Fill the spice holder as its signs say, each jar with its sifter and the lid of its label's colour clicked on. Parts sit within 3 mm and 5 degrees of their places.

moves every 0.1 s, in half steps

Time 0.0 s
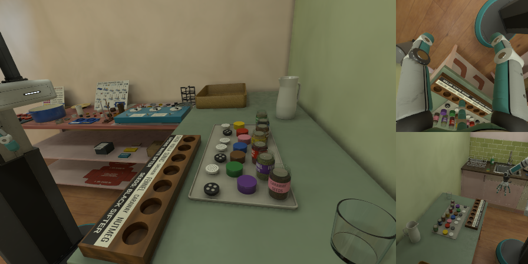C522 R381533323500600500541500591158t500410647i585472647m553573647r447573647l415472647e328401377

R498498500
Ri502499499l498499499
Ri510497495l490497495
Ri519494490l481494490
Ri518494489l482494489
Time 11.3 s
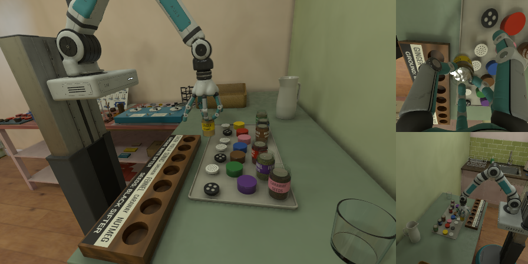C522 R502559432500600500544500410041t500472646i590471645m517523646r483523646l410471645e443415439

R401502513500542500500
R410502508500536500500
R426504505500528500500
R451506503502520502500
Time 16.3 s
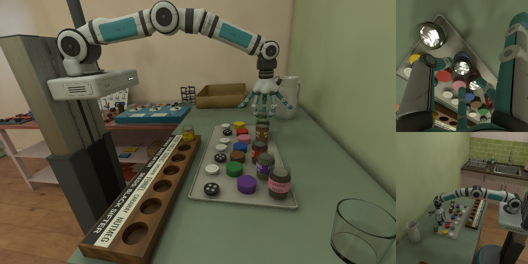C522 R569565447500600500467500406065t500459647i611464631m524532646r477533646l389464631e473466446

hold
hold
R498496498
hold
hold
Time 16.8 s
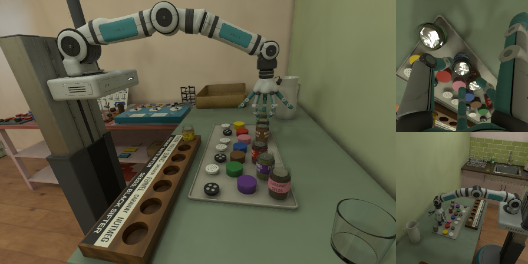C522 R569565447500600500467500406065t500459647i611464631m524532646r477533646l389464631e473467447

R496516497t500502499i502499498l498499498
R496532497t500505499m497497500r502497500
R498532498t500509500m495494500r504494500
R498518498t500510500m494491500r506492500
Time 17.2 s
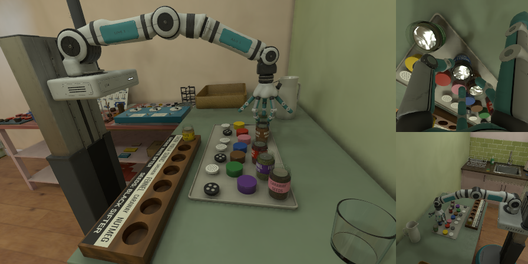C522 R569570447500600500467500406057t500465646i611464631m521530647r478530646l389464631e474471446

Rt500502500m499498500r501498500
R496500497t500511495i499500500m493491496r506491496l501500501
Rt500502500i501500498m499498500r501499500l499500499
Rt500498501r499501501
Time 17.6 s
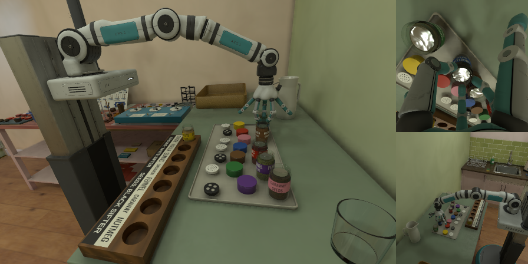C522 R569572446500600500467500406044t500471645i609465633m517524646r482525645l389464631e474472446

Rt500509496i502499498m495494497r505493497l500500499
R496496499t500521489i499500500m489485491r512484491l503501502
R496484499t500525485i497501503m487482488r514481488l505501504
R496466499t500523487i495502504r513482489l505501504
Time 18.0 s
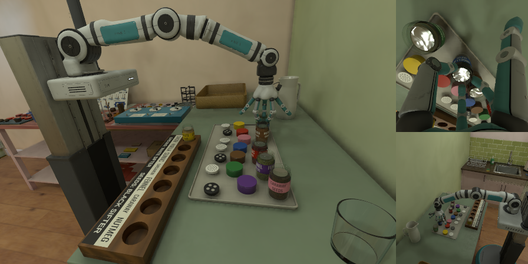C522 R569571447500600500467500406041t500473644i605466636m516523645r482524645l395466636e474471446

R494442497t500524487i496501503m487482489r514481489l503501503
R493422495m486481489l502501502
R485406490500496500500t500524486i496501503m486481488r515480488
R476400484500494500500l502501501
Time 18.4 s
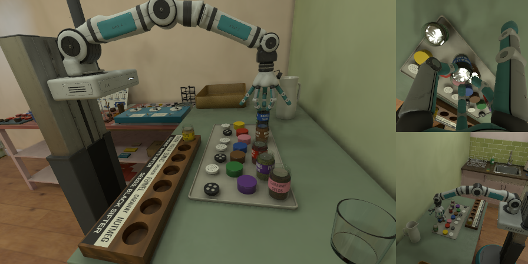C522 R568556446500600500468500405041t500473644i601467639m516523645r482524645l399467639e471458446

R461404476500492500500
R446418468500488500500
R430446457500484502500t500523487m486482488r514481489
R417476449500480502500
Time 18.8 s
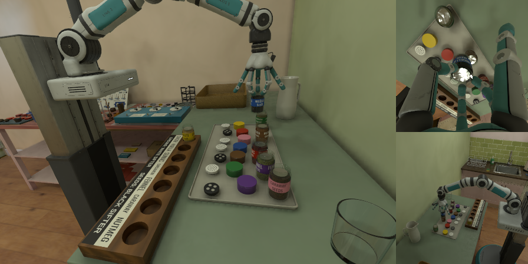C522 R557539439501600500477500403041t500473644i599468641m516523645r482524645l405469643e462437443

R409504446500480502500
R407518449500480500500
R406524453500478500500
R405526457500478502500
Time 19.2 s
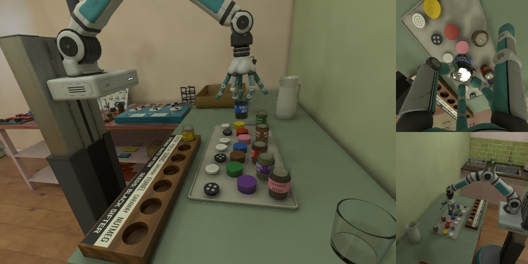C522 R538542429501600500493500400041t500473644i599468641m516523645r482524645l405469643e452423439

R405526461500480502500
R404526465500480500500
R402524469500478500500
R399524472500478502500
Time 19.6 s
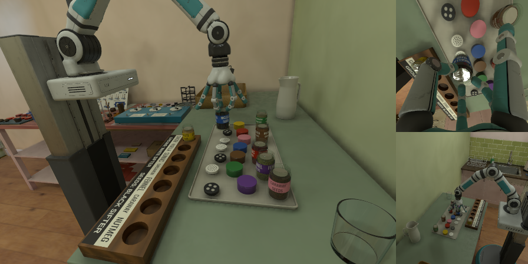C522 R517548421501600500509500400041t500473644i599468641m516523645r482524645l405469643e443415435

R398524476500480502500
R400526481500480500500
R399526483500480500500
R399526487500480502500
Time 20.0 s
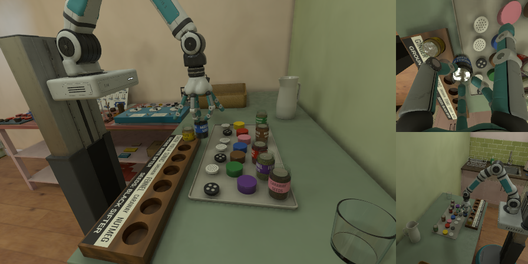C522 R495554417501600500524500403041t500473644i599468641m516523645r482524645l405469643e436410433

R411524488500482502500
R429522491500486500500
R452516495500490500500i501500499r516482489
R472510498
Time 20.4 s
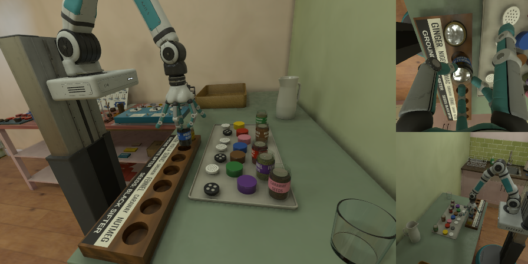C522 R480559416501600500535500406041t500473644i599468641m516523645r482524645l405469643e432408431

R486504498500498502500
hold
hold
R498498500
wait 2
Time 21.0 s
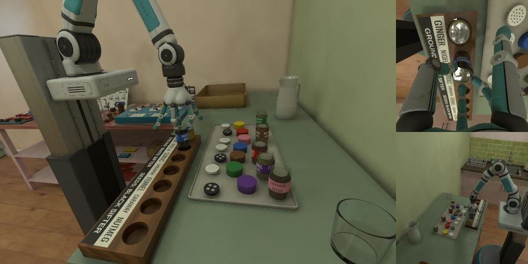C522 R478560415500600500536500407041t500473644i596469643m516523645r482524645l405469643e432408431

R500504502498500500500
R499512504
R500516502498500502500
R500520500
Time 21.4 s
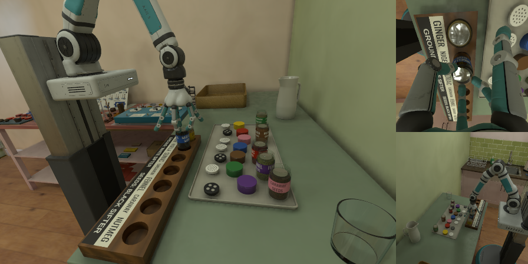C522 R479563416499600498536499407041t500473644i596469643m516522645r482524645l405469643e434410431

R498526500
R496530499
R498522498
R498514500
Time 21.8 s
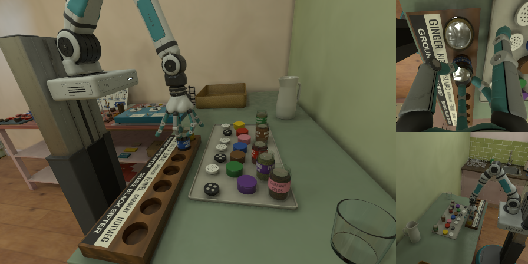C522 R479569416499600498536499407041t500473644i596469643m516522645r482524645l405469643e439413430

Rt500522488m485483488r514481489
hold
hold
Rt500517491i503499498m489486492r512486492l496499497
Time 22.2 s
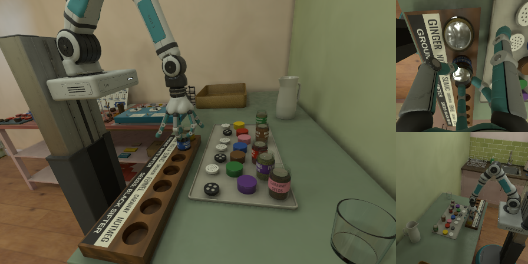C522 R479569416499600498536499407041t500473644i596469643m516523645r482524645l405469643e440414429

R498498498t500506498i501500499m496495498r504495498l499500499
Rt500499500i501500500m501500500r500501500l499500500
hold
R498496500i502499499m500501500
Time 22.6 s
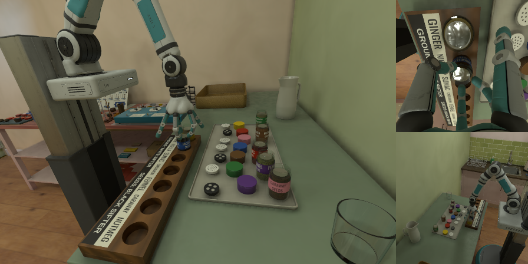C522 R479569416499600498536499407045t500471645i595469643m517524646r481526646l406470644e440414429

R498492500t500500499m500501500r500501500
R498480500t500497500i503499498m502503500r498502500l496499498
R503468496t500491501i507498495m506507500r496506500l492497495
R520454491500502498500t500490501i509497493m506507500r496506500l489496492
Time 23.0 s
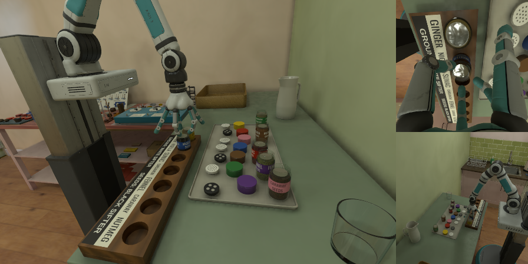C522 R480564416499600498536499407055t500465645i599468641m521529646r478529646l400468640e437411430

R543448482500506498500t500493501i513496490l492497494
R569458474502508500500t500497501m502503501l494498495
R588476467502508500500i507498494l495498496
R597494462500510500500i504499496l494498494
